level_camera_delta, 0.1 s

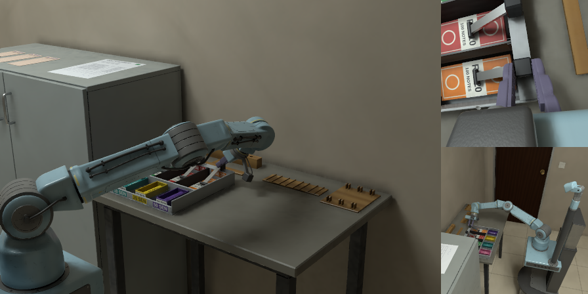R -5 654 1756, -57 66 48, 63 -2 78, 20. Base. Camera 724, 0 32 95, 100 1 0

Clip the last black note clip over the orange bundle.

R500506500496500499480 B500500500
